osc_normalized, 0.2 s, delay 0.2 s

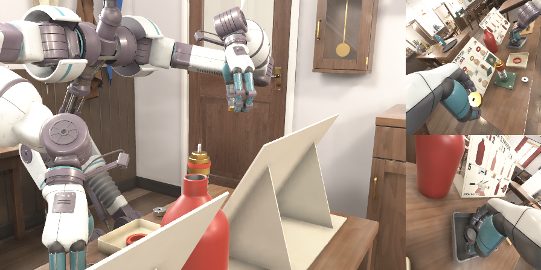R 681 -617 24, 0 0 -100, 65 -76 0, 48, tips 21 23 153, 34 92 154, 9 91 154. L 658 -32 268, 0 0 -100, -77 64 0, 42, tips 20 -23 153, 29 -86 155, 6 -86 155. Base. Camera 1177 -997 408, -53 82 -20, 84 55 1

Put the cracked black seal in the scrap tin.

[0.004, 0.000, 0.076, 0.000, 0.000, 0.000, 0.06, -0.001, -0.028, 0.001, 0.000, 0.020, 0.000, 0.000, 0.025, 0.001, 0.000, 0.000, 0.000, 0.000, 0.000, 0.000, 0.55, 0.000, 0.000, 0.000, 0.000, 0.000, 0.000, 0.000, 0.000, 0.000, 0.000, 0.000, 0.000]
